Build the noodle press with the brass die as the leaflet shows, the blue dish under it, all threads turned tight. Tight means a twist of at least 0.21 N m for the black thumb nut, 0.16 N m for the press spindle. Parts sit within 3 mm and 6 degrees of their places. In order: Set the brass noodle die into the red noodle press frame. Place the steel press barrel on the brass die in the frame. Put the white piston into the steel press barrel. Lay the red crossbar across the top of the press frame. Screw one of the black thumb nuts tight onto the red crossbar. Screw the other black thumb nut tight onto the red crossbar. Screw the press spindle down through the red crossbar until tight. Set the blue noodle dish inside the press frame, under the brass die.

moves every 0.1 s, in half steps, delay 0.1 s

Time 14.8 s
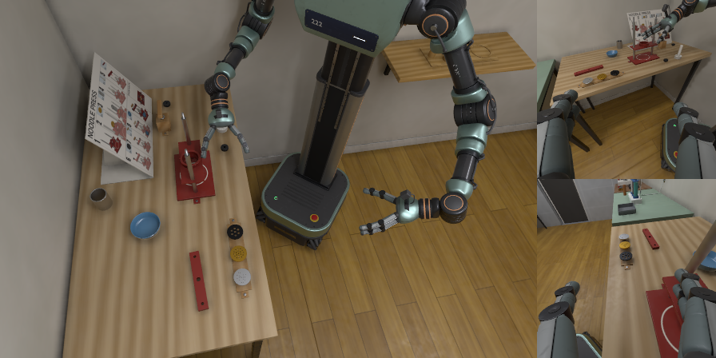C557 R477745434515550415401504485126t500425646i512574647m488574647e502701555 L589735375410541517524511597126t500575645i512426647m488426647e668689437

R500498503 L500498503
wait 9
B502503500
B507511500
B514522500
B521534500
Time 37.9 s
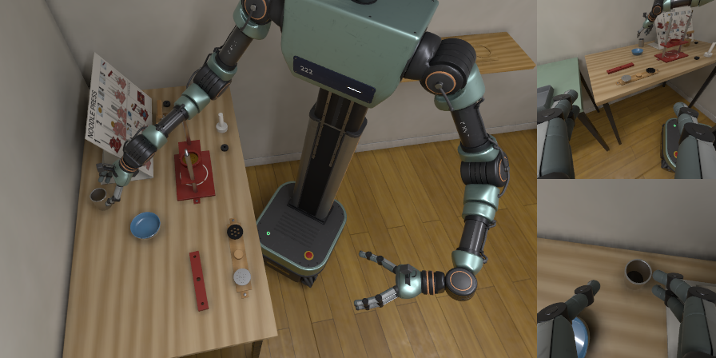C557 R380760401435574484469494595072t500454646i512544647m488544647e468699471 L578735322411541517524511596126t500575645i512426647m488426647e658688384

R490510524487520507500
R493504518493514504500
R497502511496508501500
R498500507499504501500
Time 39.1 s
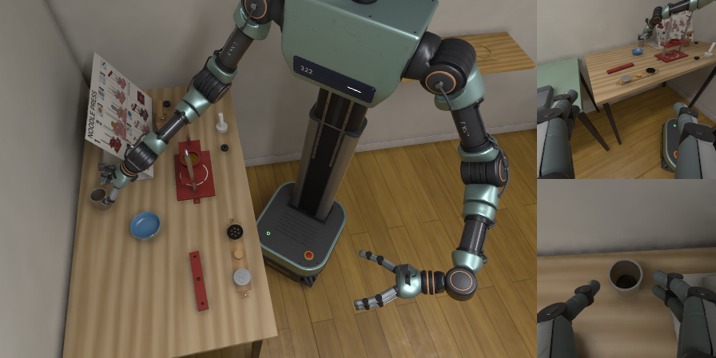C557 R374770404431571486481500598072t500454646i512544647m488544647e467699465 L578735322411541517524511596126t500575645i512426647m488426647e658688384

R479534498
R483524500
R490516498
R494508500
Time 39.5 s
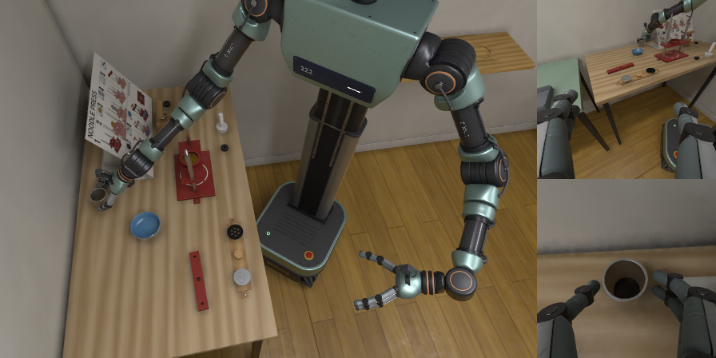C557 R371776404431571486481500598072t500454646i512544647m488544647e465696458 L578735322411541517524511596126t500575645i512426647m488426647e658688384

hold
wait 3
Rt500503500i500496500m500496500
Rt500504500i500495500m500495500
Rt500504500i500495500
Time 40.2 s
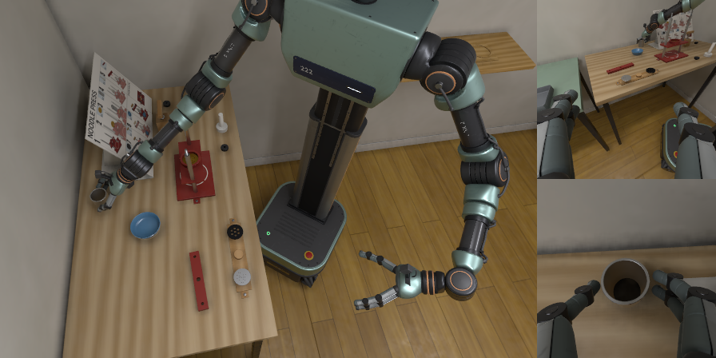C557 R370777404431571486481500598069t500456646i512542647m488542647e464696456 L578735323411541517524511596126t500575645i512426647m488426647e658688384

Rt500504500i500495500m500495500
Rt500505500i500495500m500495500
Ri500495500m500495500
Rt500505500i500495500m500495500
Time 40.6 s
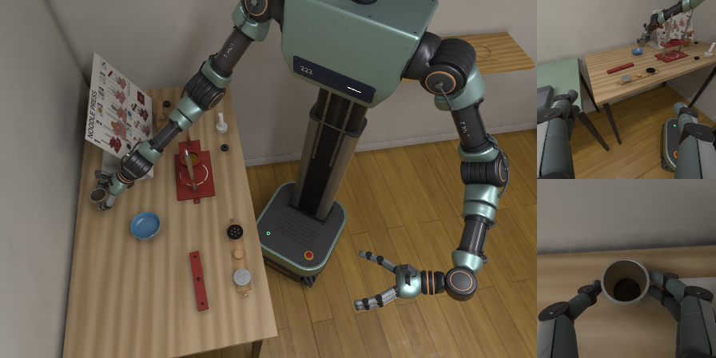C557 R370777404431571486481500598060t500460646i512537647m488537647e464696456 L578735322411541517524511596126t500575645i512426647m488426647e658688384

Rt500505500i500495500m500495500
Rt500506500i500495500m500495500
Rt500502500i500499500m500499500
Rt500509498i500494499m500493499
Rt500518495i500487497m500487497
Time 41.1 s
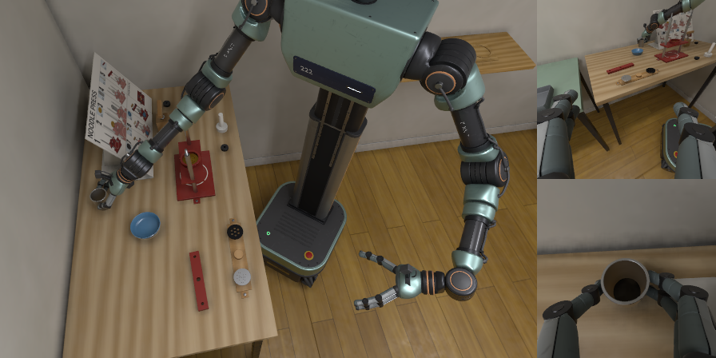C557 R370777404431571486481500598052t500464646i512533647m488533647e464696456 L578735322411541517524511596126t500575645i512426647m488426647e658688384

R501494501t500523493i500482496m500482495
R501478501
R504456499t500523493i500481495m500481495
R516434490499496501500
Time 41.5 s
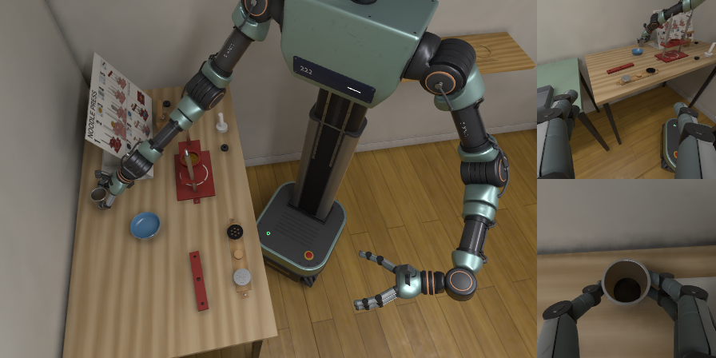C557 R370774403431571486481500598049t500466645i512532647m488532647e465697459 L578735322411541517524511596126t500575645i512426647m488426647e658688384

R530418482497492503500
R536408479496490504500
R536400479496488504500
R534400486496488504500
